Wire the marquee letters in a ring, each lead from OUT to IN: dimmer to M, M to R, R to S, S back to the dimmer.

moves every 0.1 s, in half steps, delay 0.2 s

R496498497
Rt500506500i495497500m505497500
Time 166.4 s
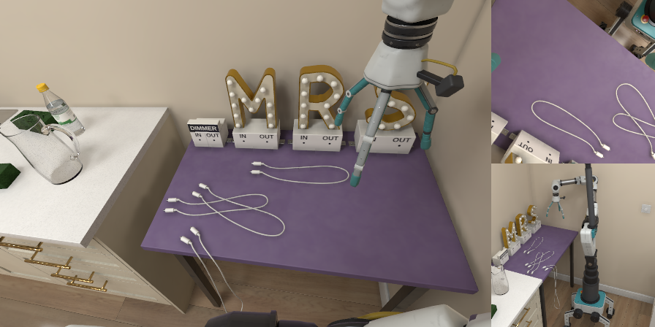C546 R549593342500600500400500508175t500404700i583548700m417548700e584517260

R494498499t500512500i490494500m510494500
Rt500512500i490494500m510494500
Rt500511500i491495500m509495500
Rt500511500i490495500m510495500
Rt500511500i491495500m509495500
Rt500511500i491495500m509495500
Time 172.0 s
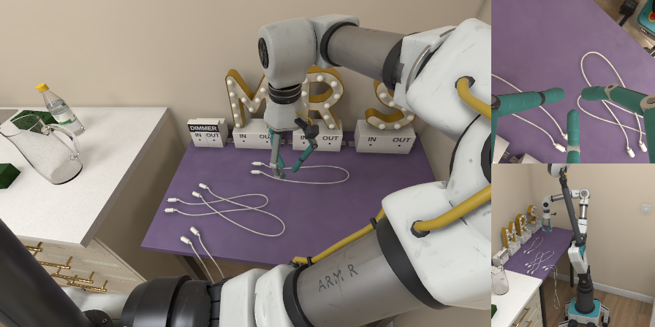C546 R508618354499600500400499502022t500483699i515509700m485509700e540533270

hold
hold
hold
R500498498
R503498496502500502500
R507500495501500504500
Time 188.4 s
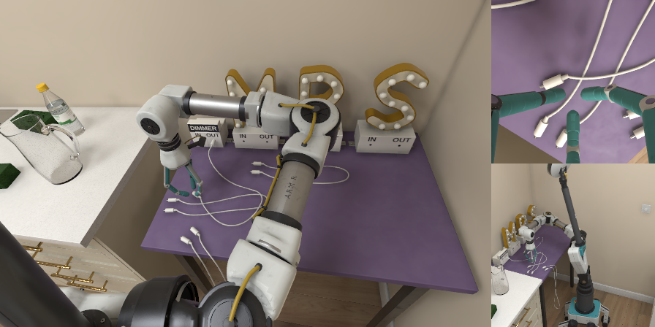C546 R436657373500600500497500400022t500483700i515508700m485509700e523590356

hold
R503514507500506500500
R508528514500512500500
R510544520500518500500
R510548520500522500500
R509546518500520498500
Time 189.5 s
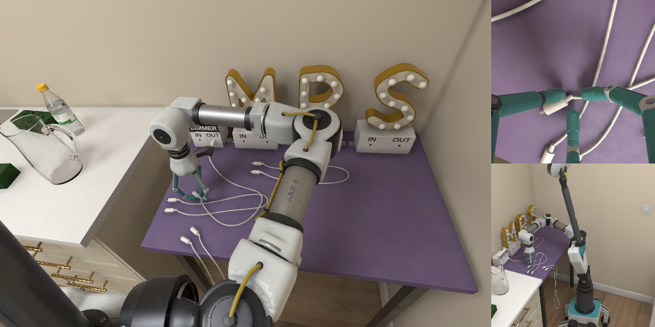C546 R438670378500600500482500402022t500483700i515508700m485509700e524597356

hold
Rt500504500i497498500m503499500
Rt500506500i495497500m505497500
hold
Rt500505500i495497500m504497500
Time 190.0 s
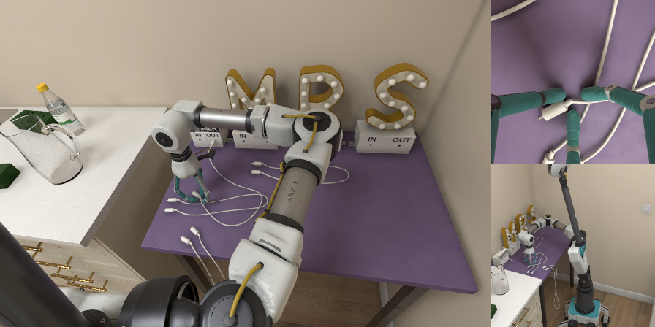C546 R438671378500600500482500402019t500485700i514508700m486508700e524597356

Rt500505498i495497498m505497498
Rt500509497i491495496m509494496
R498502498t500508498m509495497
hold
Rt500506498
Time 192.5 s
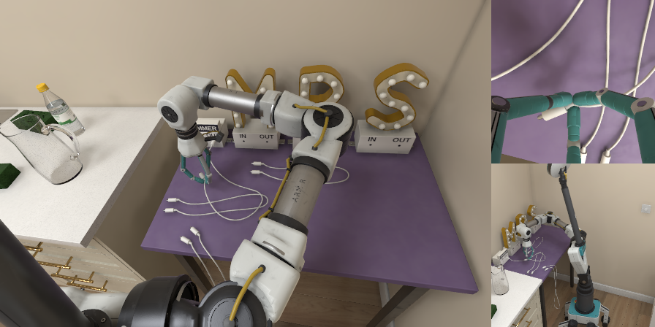C546 R448658389499600501454500411003t500493699i505503698m492506699e530591352

R580500570504546501500
R580504570504548499500
R574508569502548498500
R565512565502548498500
R551516563502546498500
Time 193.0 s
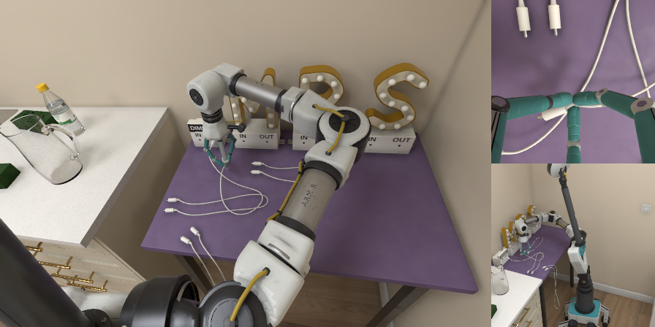C546 R465658404499600503427501432003t500493699i505503698m492506699e536592349

R538518558504546499500
R521520551504538501500
R511518541504528501500
R503512525
R500504512
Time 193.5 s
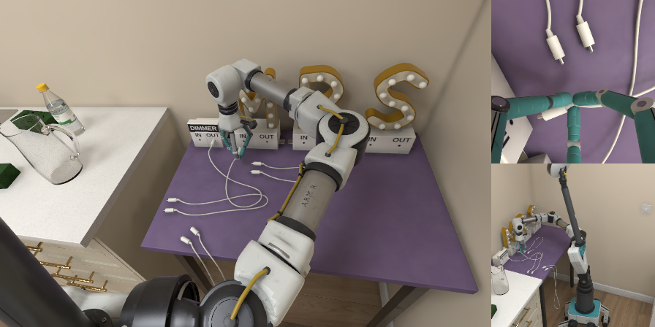C546 R473663416500600504410502457003t500493699i505503698m492506699e535595350

R498498502500502498500
hold
R498498498
hold
R500498500500498500500
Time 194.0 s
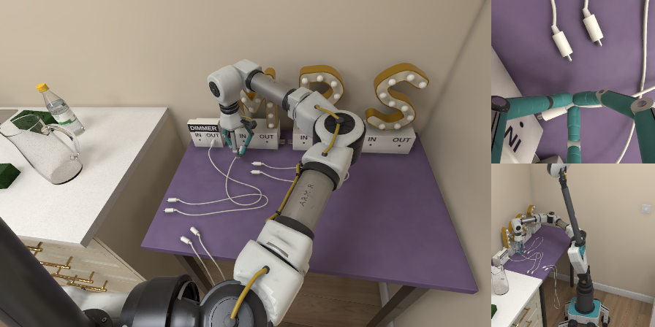C546 R473664418501600504408503460003t500493699i505503698m492506699e534595350

R500496502500496500500
R502494502500494502500
R502496502
R503496517
R507498540e477498516
R505496548
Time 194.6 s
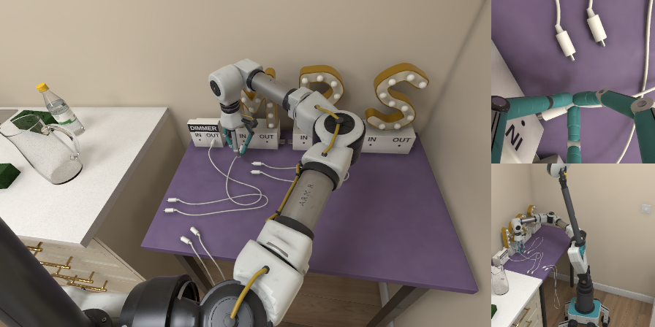C546 R474663419500600504410502457003t500493699i505503698m492506699e534595350

R504498533
R501496514
Rt500507497i491494496m511491495
Rt500508497i489493495m513490495
Rt500510496i487492494m515488493
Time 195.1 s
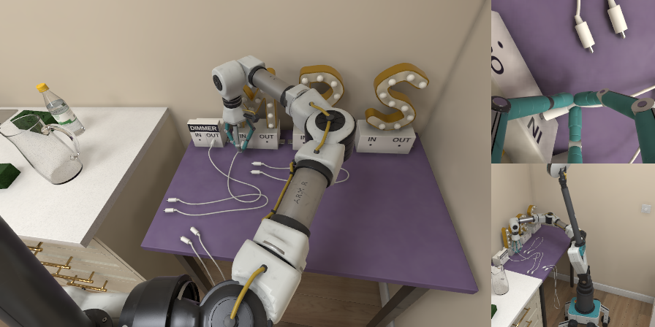C546 R475663425500600503410501457003t500494698i506504698m492507699e530594353

Rt500514494i481488491m520485490
R500494502t500524489i469481482m533478481
R500492502t500531484i461476475m541473474
R501492504
R500494508
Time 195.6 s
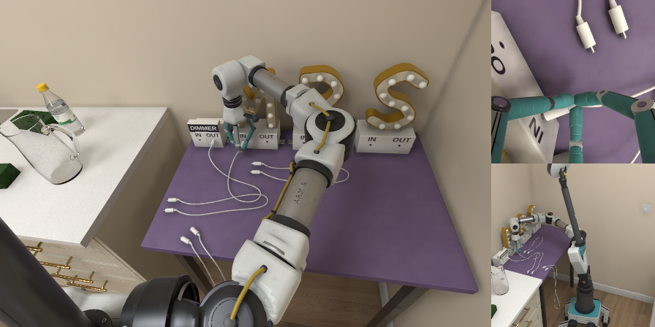C546 R475663425500600503410501457001t500495697i505504698m494508699e531594353

R502496513i462477475m540473474
R503498517
R505498519
R504498521
hold
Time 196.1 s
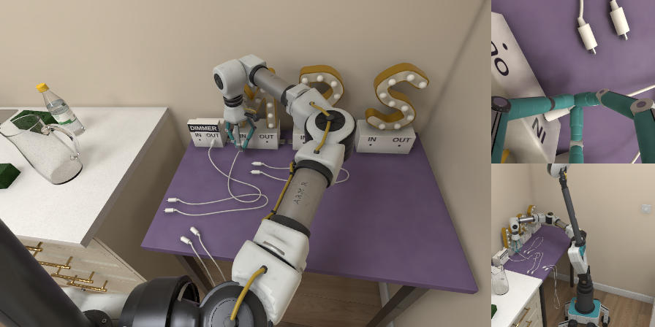C546 R476663426500600503410501457000t500496697i504503698m494508698e530594353

R502496513
R497496506
R492494499
R489494494
R489494492
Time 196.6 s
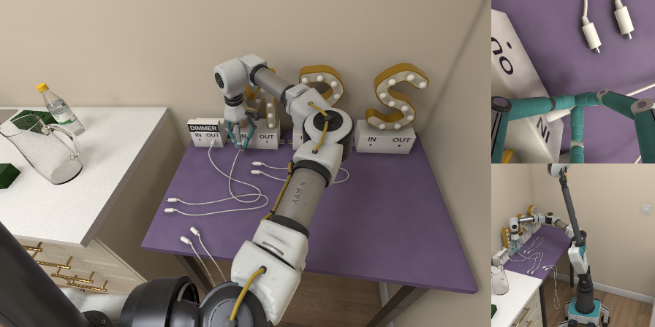C546 R476663426500600503410501457000t500496697i504504698m494508698e530595353

hold
R493494495
hold
hold
Rt500527486i466480478m537475477
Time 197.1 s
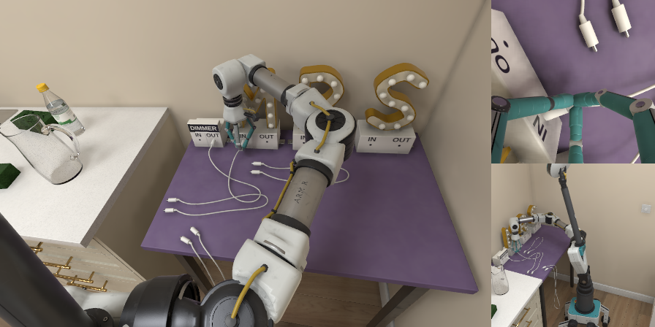C546 R475663426500600504409502458000t500495697i504503698m494507698e530594353

Rt500513494i482489490m521484489
Rt500497501i501501500m501496499
Rt500492502i509505502m494501501
Rt500491502i509507502m494501501
Rt500492502i509507502m495502501
Rt500497501i502502501m498501500
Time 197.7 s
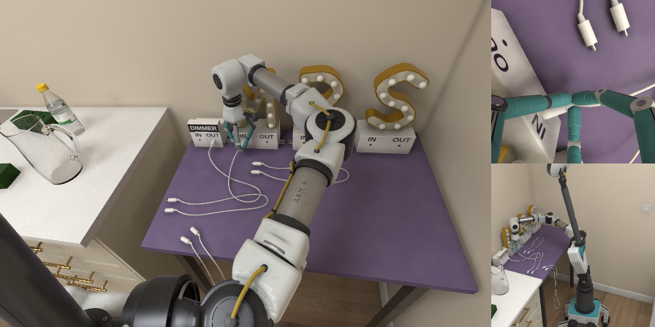C546 R474663426500600504410502457009t500489699i509504699m490506699e530594353

Rt500501500
R499494494t500499500i501500500m498501500
R496484489m498501500
R495478483500498498500
R494478478500496498500
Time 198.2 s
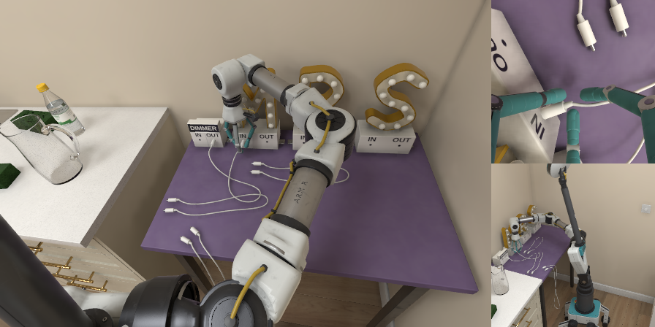C546 R474662425500600504410502457021t500483700i515508700m485508700e531594352

R495482475500492500500
R495484471500486500500
R498482467500478500500
R500482465498470500500
R509484463498464500500
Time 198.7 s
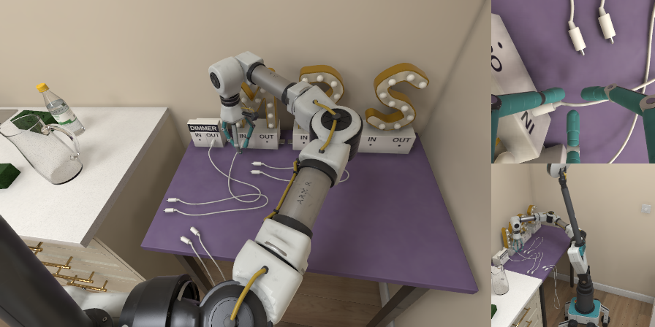C546 R474658420500600504413502451022t500482700i515508700m485509700e533592350

R517488463498456500500
R527492462498450500500
R533494464498444500500
R537498466498438500500
R538498471498434500500
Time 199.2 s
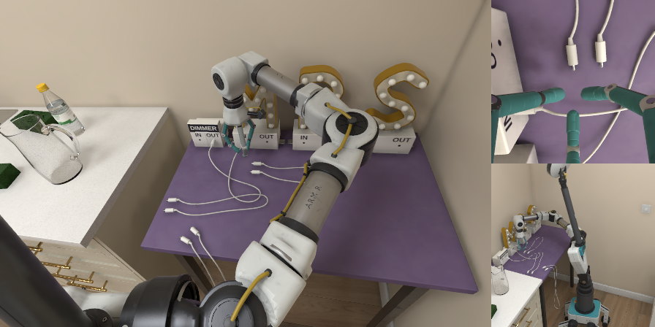C546 R478656413499600503433502425022t500482700i515508700m485509700e540593346

R535500474498432498500
R533500476498430498500
R531500477498430498500e522504480
R528500481498430498500
R526500482498430498500
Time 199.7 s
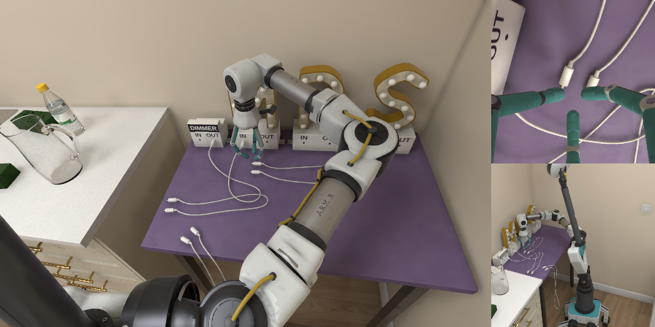C546 R486657407499600502477501403022t500482700i515508700m485509700e546594340

R521500486498430498500
R519500487498434498500
R516498489498444498500
R512498490500460498500
R505498493500478500500
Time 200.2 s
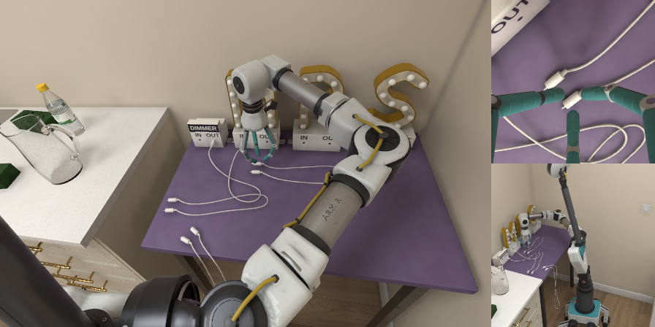C546 R491657405500600500525500403022t500482700i515508700m485509700e549595338

R501498494500490500500
hold
R498498498
hold
R498500500
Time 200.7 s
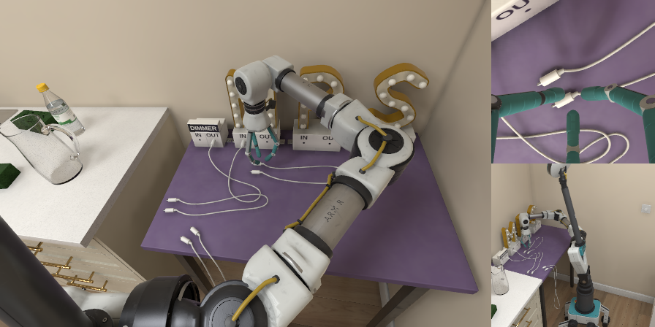C546 R492657404500600500535500406022t500482700i515508700m485509700e550595337

R500512508
R503526519504500499500
R503538527506500499500
R503544529509502498500
R502544523
R501542516506500499500
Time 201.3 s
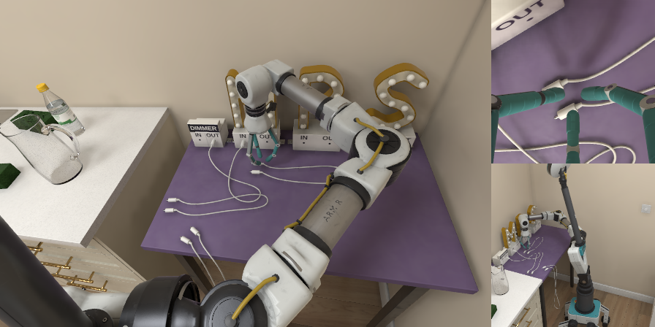C546 R493663408500600502535502406022t500482700i515508700m485509700e550598338

R500534508
R500528502
R498516498
hold
hold
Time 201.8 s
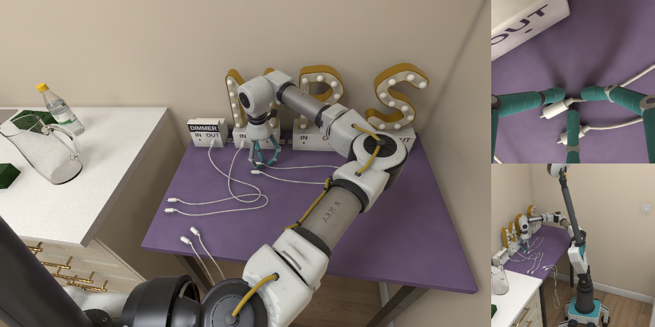C546 R493671410501600505535504406022t500482700i515508700m485509699e550601338

Rt500504499i497499499m502499500
Rt500506500i495498500m504498501
Rm504498500
Rt500505500i496498500m504497500
Rt500503499i498499499m503498499
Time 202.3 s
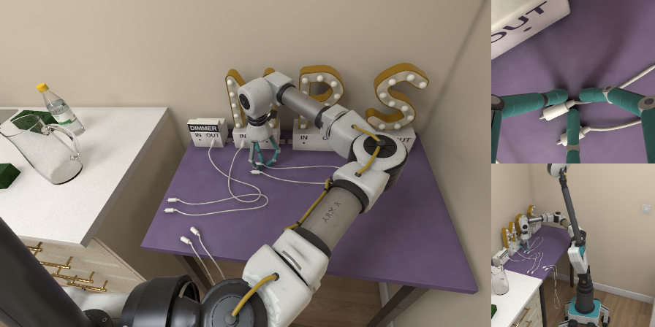C546 R493671410501600505535504406014t500487700i511507700m487508700e550601338

Rt500507497i493496497m509495497
Rt500507498i491495497m509494497
Rt500506498
hold
R498492500m508495497
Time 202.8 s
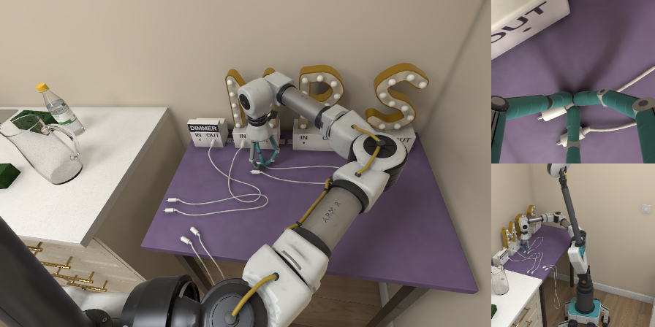C546 R493671410501600505535504406004t500492699i506503698m491505699e550601338

R498486500
R498472500e498486500
R498460498
R498450498
R498450498
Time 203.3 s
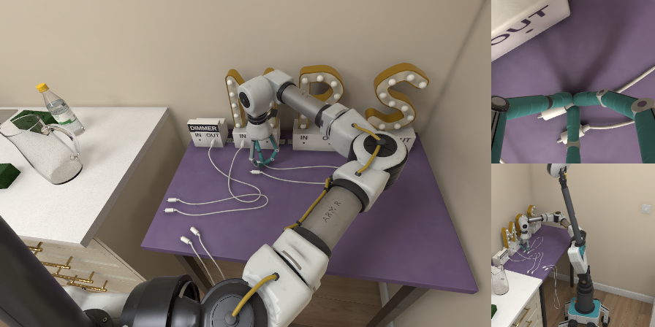C546 R493668411501600505535505406003t500492698i505504698m491505699e550599338

R498462498
R496478497
hold
hold
hold
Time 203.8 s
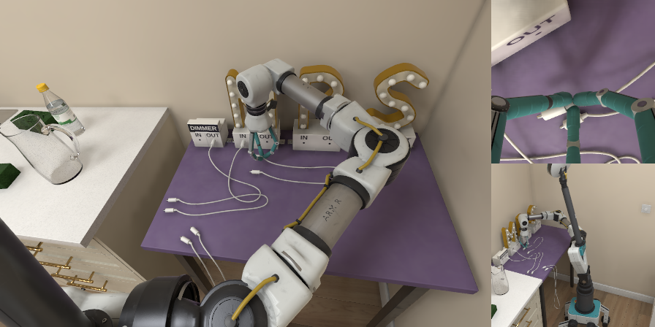C546 R493661410501600505535505406003t500492698i505504698m491505699e549597338

R498498500500516500500t500509497i490494496m513492495
R500498500500532500500t500514494i484490492m519489491
R502500502500552502500t500515494i483490492m519488491
R502500500500562502500m520488491
R502500502499568504500
R502500502499570504500
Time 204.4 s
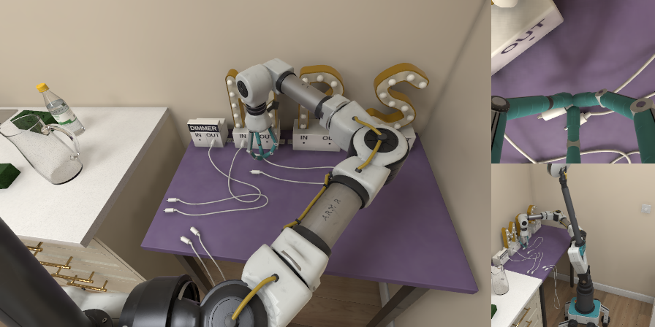C546 R494662411501600505516505401001t500494698i504503698m492505699e549597338

R502500502499570504500
R502500502499568504500e500498500
R500500502502564502500
R502500502502562502500
R500500502502560502500
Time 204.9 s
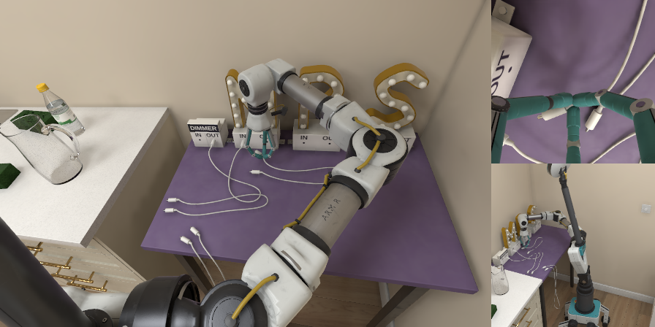C546 R494662412500600504466504406001t500494698i504503698m492505699e549596338

R501500504502560502500
R499500504502558502500
R499500504502556502500
R500500502502554502500
R500500502502550502500
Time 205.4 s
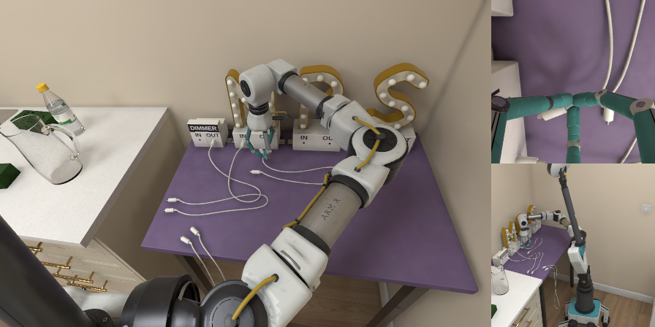C546 R495663413500600505429503429001t500494698i504503698m492505699e549597339

R500500502502544502500
R500500502502536500500
R500498500502522500500
hold
hold
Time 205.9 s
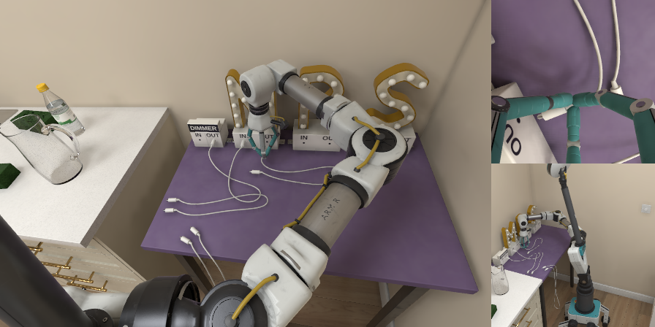C546 R495664414500600506410503456001t500494698i504503698m492505699e549597339

hold
R500496502498500500500
R501496504496498499500
R501496506
R500498510
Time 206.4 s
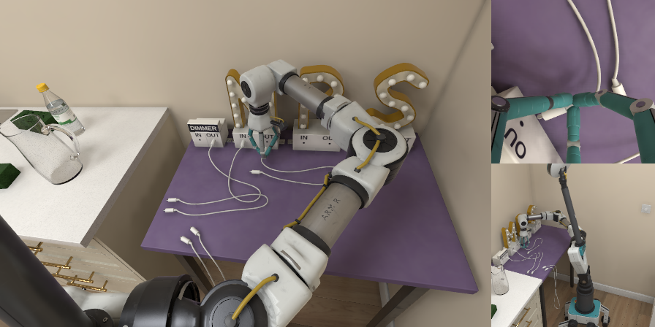C546 R495663414500600505409503459001t500494698i504503698m492505699e548597339

R505496529
R508496546
R506498542
hold
R500496508
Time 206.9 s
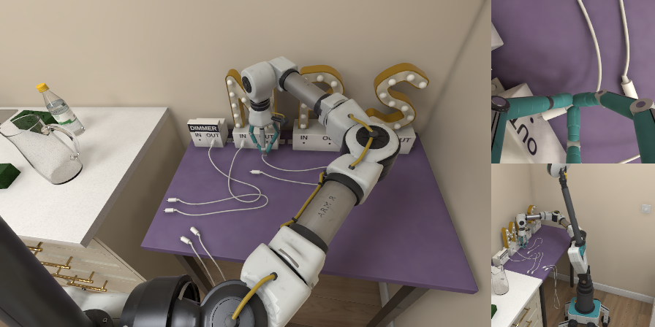C546 R496663420501600504409502458001t500494698i504503698m492505699e544597343

hold
hold
hold
R500496502t500521491i473482485m530480484
R502494502t500530485i463477476m540475475
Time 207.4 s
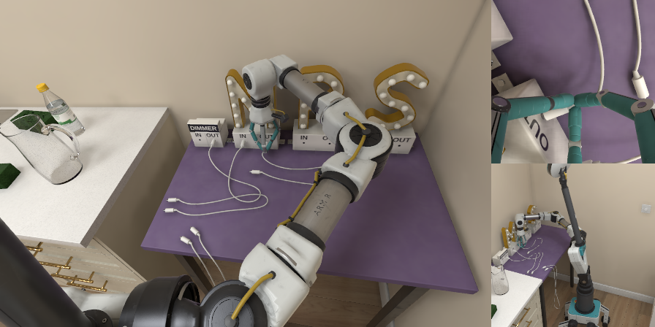C546 R497663421501600503409502458001t500495697i504504698m492507699e544597343

R503494507t500530484i462476475m541474474
R504494511
R505496517
R506498522
hold
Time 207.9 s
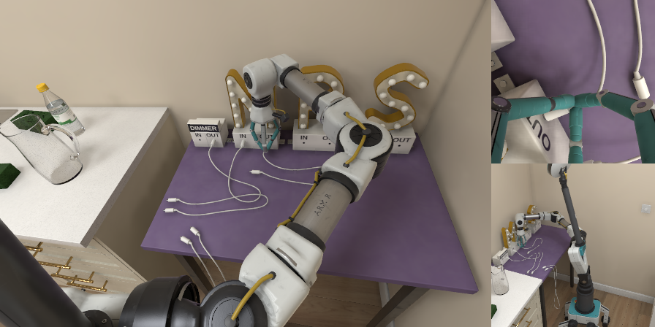C546 R498663422501600504409502458000t500497696i503504697m493508698e544597343

hold
R499496506
R494496499e503494496
R493496495
R493496493
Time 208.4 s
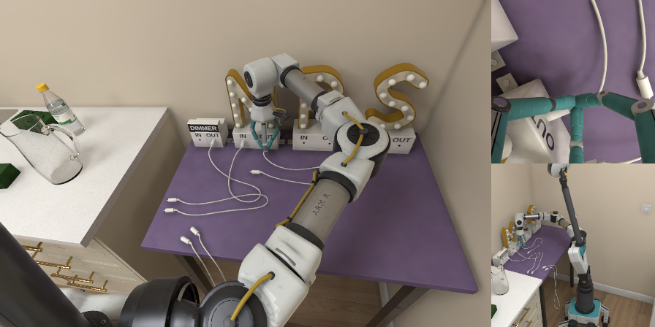C546 R498663422501600503409502458000t500497696i503505697m494508698e543597343

R493496493
hold
hold
hold
Rt500526488i467479479m536476478
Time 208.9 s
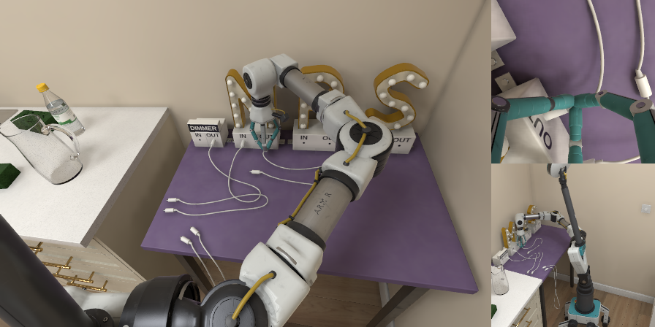C546 R497663422501600504409502458000t500496696i503503697m494507699e544596343

Rt500512495i483488490m521485489
Rt500496502i502500500m501496499
Rt500490503i510504502m494500501
Rt500490503i511506503m494501501
Ri510506503m495502501
Rt500499500i502502501m499501500
Ri499500500
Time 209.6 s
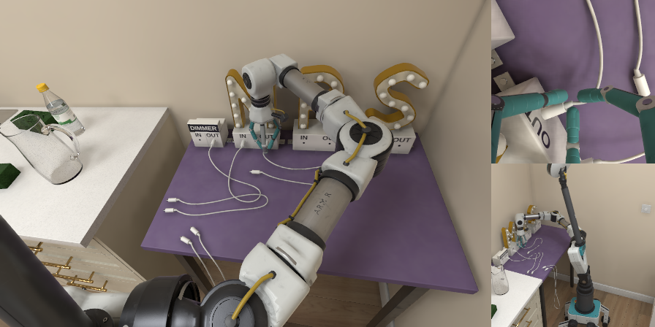C546 R497663421501600504409502458018t500484700i514508700m487507700e544596343

R499492496t500498500i501501500m498501500
R496484489t500498500i501501499
R495478483500498500500
R494478478500496500500
R494480477500492500500
R493482472500486500500
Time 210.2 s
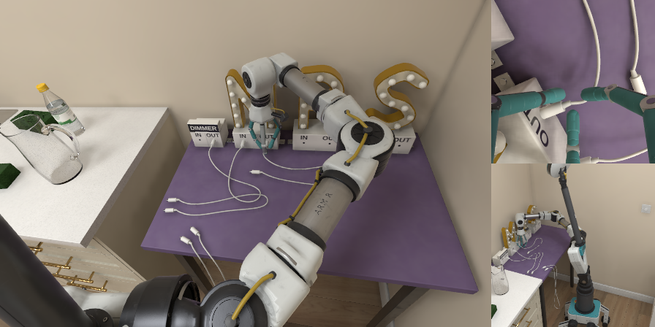C546 R496661420501600504410502457021t500483700i515509699m485508700e545595342

R494482468500478500500
R492482466498472500500
R493484464498464500500
R489488461498456500500
R490492457498448500500
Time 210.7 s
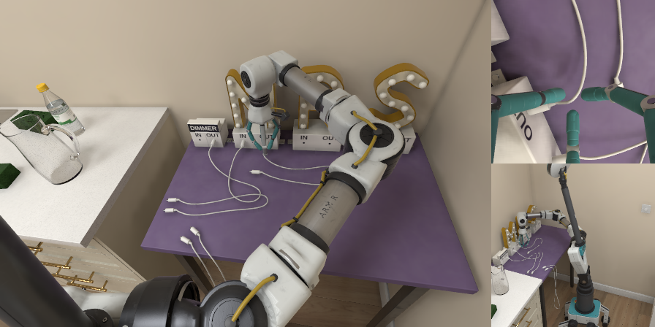C546 R496658414500600504416502445022t500483700i515509699m485508700e548594339

R488494455498440500500
R488496455498434500500
R488498457498432500500
R487500459498432500500
R489500463496432499500e510500488
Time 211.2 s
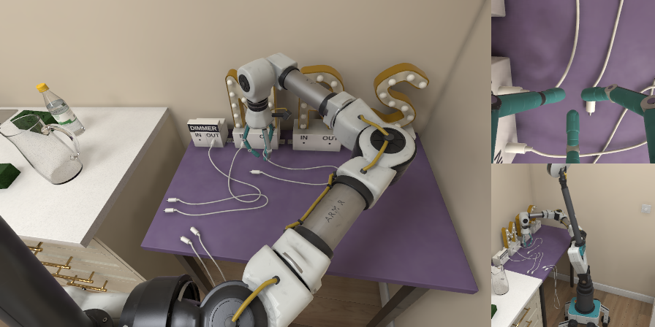C546 R494656405499600503445502416022t500483700i515509699m485508700e552595335

R490500466498432498500e508500491
R489500470498430498500
R489500471498430498500
R490500476498430498500
R492500478498436498500
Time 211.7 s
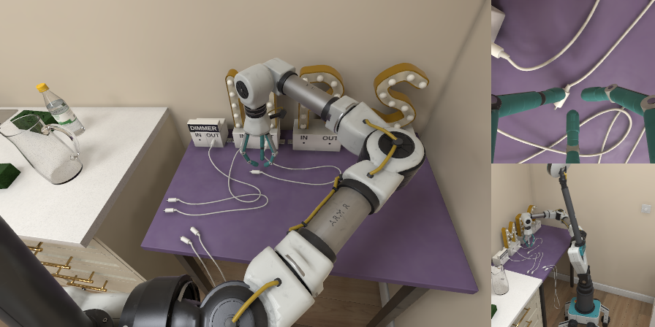C546 R492657398499600501493501400022t500483700i515509699m485508700e553595333

R492500480498446498500
R493498484500460500500
R496498491500478500500
hold
hold
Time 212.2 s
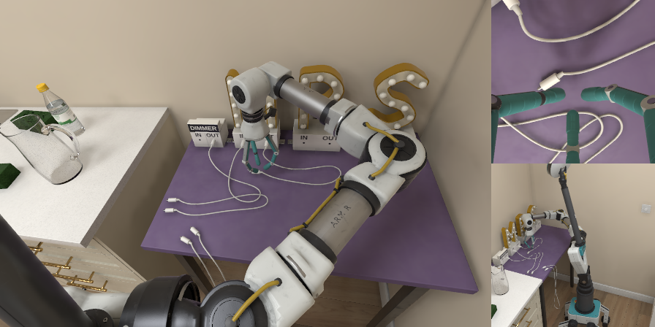C546 R490658394500600500533500406022t500483700i515509699m485508700e554596333

hold
R499512508
R501528518
R503542529
R504546531
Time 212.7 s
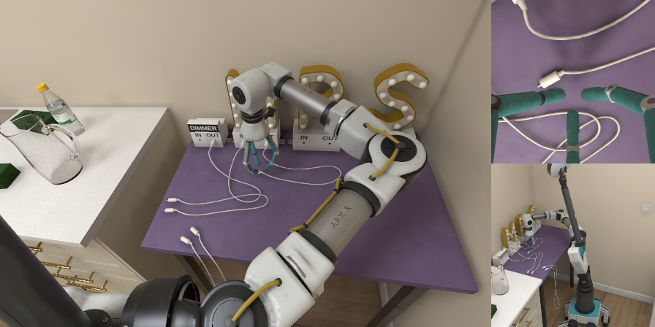C546 R491660395500600500535500406022t500483700i515509699m485508700e554597333

R501546525
R501542516e497514506
R500536508
R500528502
R498518498
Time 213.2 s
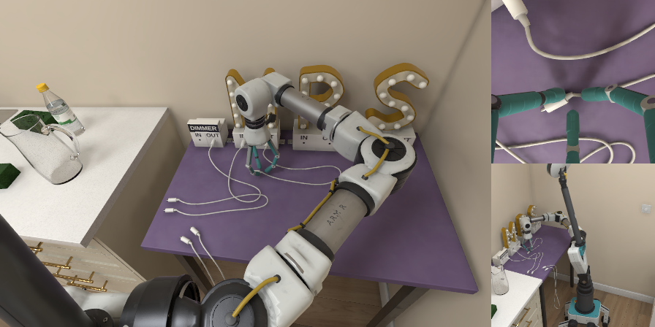C546 R491669400500600500535500406022t500483700i515509699m485508700e552600335

R498508498
hold
Rt500503500i498499500m502499500
Rt500505500i497498500m504498500
Rt500505500i497498500
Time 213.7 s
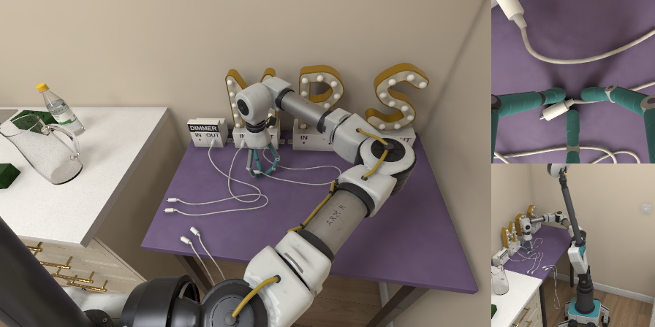C546 R491671400500600500535500406021t500483700i514509699m485509699e552601335

Rt500505500i497498500m504498500
Ri496498500m504497500
Rt500503499i498499499m503498499
Rt500507497i493496497m509494497
Rt500508497i493495497m510494496
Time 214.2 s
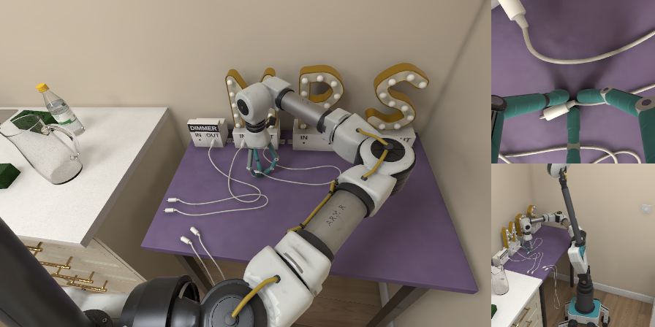C546 R491671401500600500535500406011t500488700i509506699m488507700e552601335

hold
Rm507496498
hold
R500494498
R500486498
R498472498
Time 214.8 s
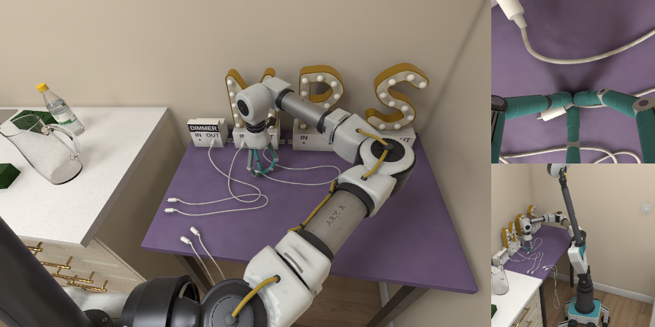C546 R491672400500600500535500406004t500492698i506503698m491505698e552601335

R498458498t500502500i498500500m504497499
R496448497i499500500m503498499
R498446498
R496460497m504497499
hold
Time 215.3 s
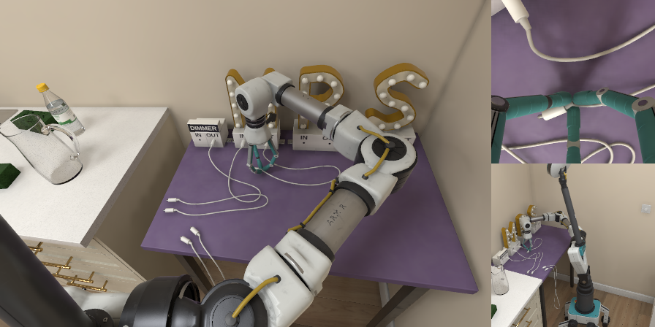C546 R492665400500600500535500406004t500492699i506503698m491506699e552599335

hold
R498496500
hold
hold
R510494500500516500500t500505498i495498498m507495497
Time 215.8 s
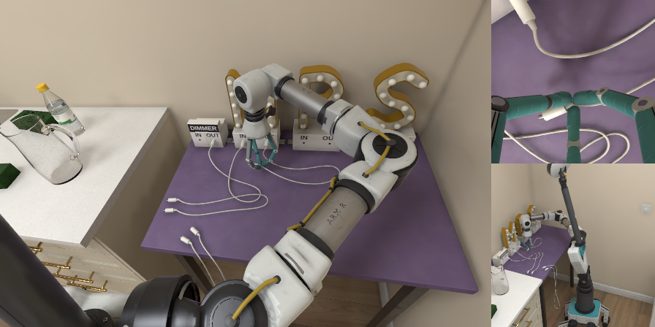C546 R491661400500600500535500406004t500492699i506503698m491506699e552598335

R524488503500532502500t500506498i494497498m508494497
R540482504502552502500
R550480503502564502500t500506498
R561480501502572502500e527494464
R569484499502574502500
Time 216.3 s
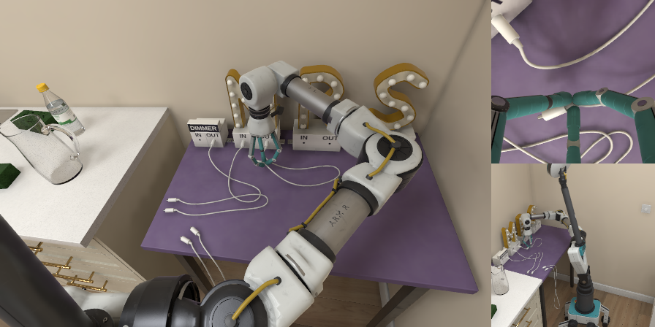C546 R497659401499600500511501401003t500492698i506503698m492505699e554598333

R579490493502574502500
R584496487504574503500
R588502484504576501500
R587504484504576501500
R579510491502576500500
